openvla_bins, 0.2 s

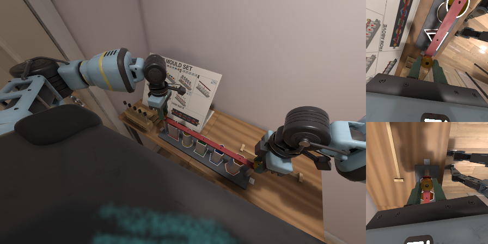R 255 145 421, 0 64 77, -34 73 -60, 28. L -87 -35 558, 0 64 77, -32 73 -60, 29. Base. Head 28 51. Camera 552, 0 -63 -77

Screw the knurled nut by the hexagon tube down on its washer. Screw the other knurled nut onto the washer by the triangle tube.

128 128 128 128 128 127 89 128 131 131 129 130 130 43 128 128 128 128 128
